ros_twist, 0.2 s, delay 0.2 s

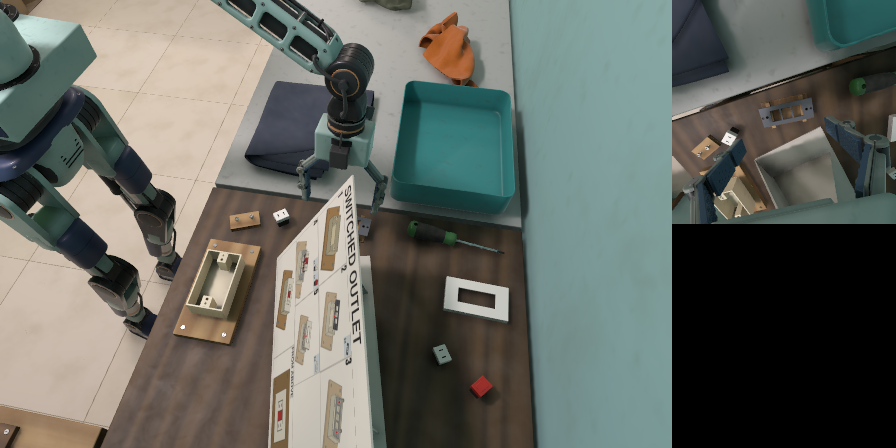R 691 -4 893, -1 -16 -99, 100 2 -2, 127. Base. Camera 823 -512 1601, -15 53 -83, 97 26 -1

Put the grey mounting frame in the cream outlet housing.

twist: {linear: {x: 0.003, y: 0.000, z: -0.051}, angular: {x: 0.00, y: 0.00, z: 0.00}}
gripper: {position: 0.127}
cmd_vel: {linear: {x: 0.000, y: 0.000}, angular: {z: 0.00}}
